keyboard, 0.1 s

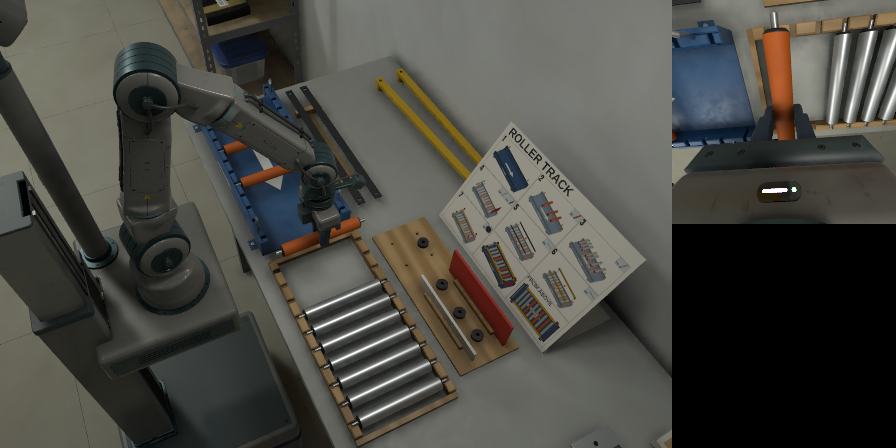R -38 1042 773, 1 100 0, 43 -1 -90, 27. Base. Camera 1967, 0 79 61, 100 0 0

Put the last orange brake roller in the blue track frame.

> a10 w21 x13
